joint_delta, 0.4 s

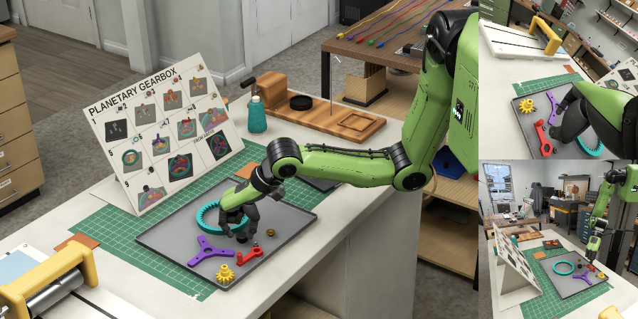R joints 4 14 107 -76 22, 499 -264 80, -1 -2 -100, 95 -32 0, 16, tips 15 25 124, 15 68 125, 6 44 74, -10 40 66. Torso joints 848. Base. Camera 640 1036 1060, -10 -85 -52, -99 15 -6

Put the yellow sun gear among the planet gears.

R562430420537401499t500501501i499500501m500500501r500500500 B500500500
